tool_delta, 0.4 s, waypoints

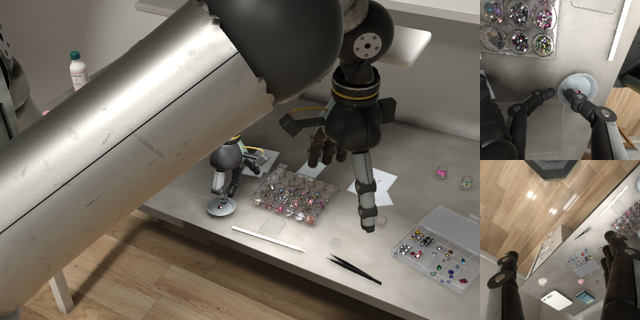R 129 519 616, 0 100 0, -24 0 97, 126, tips 0 -75 145, 23 74 147, 0 74 147, -23 74 147. L -64 836 976, -5 100 -8, -47 -10 -88, 13, tips 0 16 145, 23 -102 129, 0 -15 146, -23 -100 132. Camera 860, -3 60 80, 100 4 0

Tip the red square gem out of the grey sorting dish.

R500500500 L500499504500500500501t500500500m500500501r500497497
